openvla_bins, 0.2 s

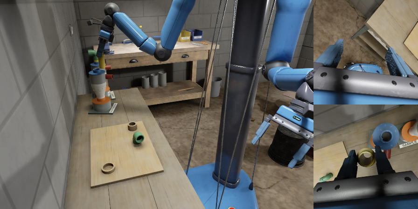R -305 -273 1129, -37 86 36, -14 -44 89, 41. L 324 131 589, -49 85 17, -70 -50 51, 94. Base. Camera 615, -3 -90 -44

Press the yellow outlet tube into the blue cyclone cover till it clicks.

116 117 139 128 135 131 80 128 128 128 128 128 128 255 128 128 128
